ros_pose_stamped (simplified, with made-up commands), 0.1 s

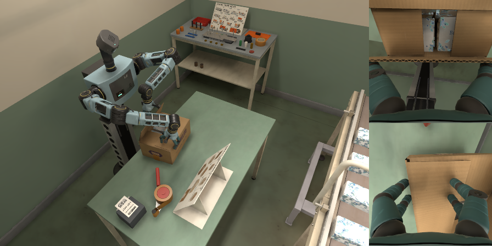R 518 -84 153, -26 -4 -97, -95 -15 26, 77, tips 18 -48 131, 19 45 132, -19 45 131, -19 -48 131. L 319 -3 224, 0 0 -100, 15 -99 0, 112, tips 18 92 114, 19 -95 113, -19 -94 113, -19 94 113. Base. Camera 1196 -818 1338, -41 56 -72, 84 54 -6
right_pose: {position: {x: 0.5184, y: -0.0839, z: 0.1527}, orientation: {x: 0.755, y: -0.643, z: -0.084, w: 0.101}}
right_gripper: {position: 0.0766}
right_thumb: {thumb_x: 0.0184, thumb_y: -0.0481, thumb_z: 0.1311}
right_index: {index_x: 0.0186, index_y: 0.0447, index_z: 0.1316}
right_middle: {middle_x: -0.0186, middle_y: 0.0447, middle_z: 0.1315}
right_ring: {ring_x: -0.0186, ring_y: -0.0483, ring_z: 0.1310}
left_pose: {position: {x: 0.3185, y: -0.0028, z: 0.2235}, orientation: {x: 0.997, y: 0.075, z: 0.000, w: 0.002}}
left_gripper: {position: 0.1117}
left_thumb: {thumb_x: 0.0177, thumb_y: 0.0924, thumb_z: 0.1144}
left_index: {index_x: 0.0186, index_y: -0.0947, index_z: 0.1128}
left_middle: {middle_x: -0.0186, middle_y: -0.0944, middle_z: 0.1131}
left_ring: {ring_x: -0.0186, ring_y: 0.0944, ring_z: 0.1131}
base: {forward: 0.0000, left: 0.0000, turn_left: 0.000}

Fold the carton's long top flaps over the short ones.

right_pose: {position: {x: 0.5201, y: -0.0835, z: 0.1502}, orientation: {x: 0.755, y: -0.643, z: -0.084, w: 0.099}}
right_gripper: {position: 0.0748}
right_thumb: {thumb_x: 0.0184, thumb_y: -0.0477, thumb_z: 0.1311}
right_index: {index_x: 0.0186, index_y: 0.0422, index_z: 0.1315}
right_middle: {middle_x: -0.0186, middle_y: 0.0430, middle_z: 0.1314}
right_ring: {ring_x: -0.0186, ring_y: -0.0480, ring_z: 0.1310}
left_pose: {position: {x: 0.3534, y: 0.0029, z: 0.1938}, orientation: {x: 0.997, y: 0.075, z: -0.001, w: 0.002}}
left_thumb: {thumb_x: 0.0186, thumb_y: 0.0939, thumb_z: 0.1129}
left_index: {index_x: 0.0186, index_y: -0.0941, index_z: 0.1134}
left_middle: {middle_x: -0.0186, middle_y: -0.0946, middle_z: 0.1126}
left_ring: {ring_x: -0.0186, ring_y: 0.0948, ring_z: 0.1125}
base: {forward: 0.0001, left: -0.0001, turn_left: 0.000}
